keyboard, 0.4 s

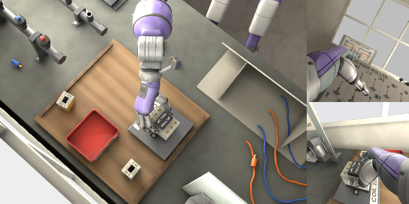R 80 1027 269, 50 77 -40, -63 0 -78, 51, tips 16 15 125, 20 81 125, 3 81 125, -13 81 122. L 596 853 356, -95 30 -7, 5 37 93, 96, tips 15 12 123, 21 -106 124, 4 -106 125, -13 -107 122. Base. Camera 1125, 5 95 30, 100 -5 0

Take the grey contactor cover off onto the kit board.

R> r5 x15 thumb -1 1 -1 middle 1 0 1
